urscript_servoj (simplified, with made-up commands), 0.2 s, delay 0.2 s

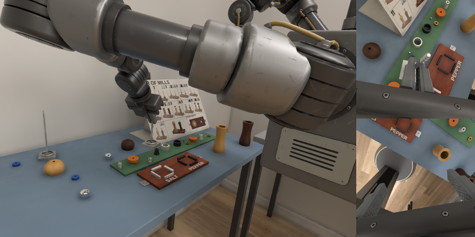R joints 137 15 -98 120 -69 41 -26, 378 -83 326, 0 0 -100, 71 -71 0, 110. L joints 106 41 -113 113 -34 4 -85, 549 119 162, 23 -60 -77, -93 -36 0, 5. Torso joints 729. Camera -19 605 392, 65 -71 -28, -72 -69 9
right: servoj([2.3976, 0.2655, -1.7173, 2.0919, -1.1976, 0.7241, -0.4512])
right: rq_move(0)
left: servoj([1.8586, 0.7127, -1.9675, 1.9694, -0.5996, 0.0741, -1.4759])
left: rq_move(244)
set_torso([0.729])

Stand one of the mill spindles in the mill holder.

right: servoj([2.3983, 0.2662, -1.7175, 2.0918, -1.1981, 0.7244, -0.4523])
left: servoj([1.8613, 0.7415, -1.9846, 2.1677, -0.5722, 0.0905, -1.5864])
left: rq_move(255)
